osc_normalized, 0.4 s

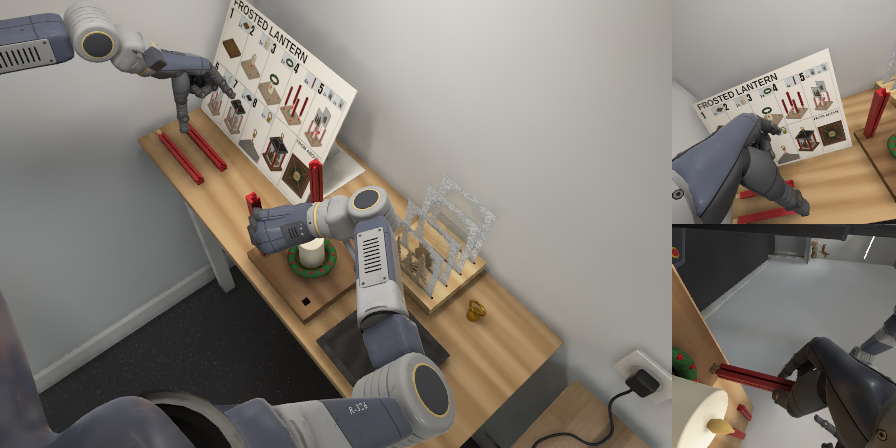R 419 126 145, 12 83 -55, -98 18 6, 5, tips 14 32 124, 16 58 125, 7 45 63, -10 43 56, -22 42 51. L 496 329 245, 1 -26 -97, -100 -3 -1, 71, tips 15 12 123, 15 -104 124, 6 -44 74, -10 -40 66, -21 -39 60. Base. Camera 138 -306 900, 42 36 -83, 67 -74 1

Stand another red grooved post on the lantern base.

[0.000, 0.004, -0.063, 0.000, 0.000, 0.000, 1.00, 0.007, 0.002, -0.002, 0.000, 0.000, 0.000, 0.000, 0.000, 0.000, 0.000, 0.000, 0.000, 0.000, 0.000, 0.000, 0.000, 0.000, 0.000, 0.000, 0.000, 0.000, -0.48, 0.000, 0.000, 0.000, 0.000, 0.000, 0.000, 0.000, 0.000, 0.000, 0.000, 0.000, 0.000, 0.000, 0.000, 0.000, 0.000, 0.000, 0.000]
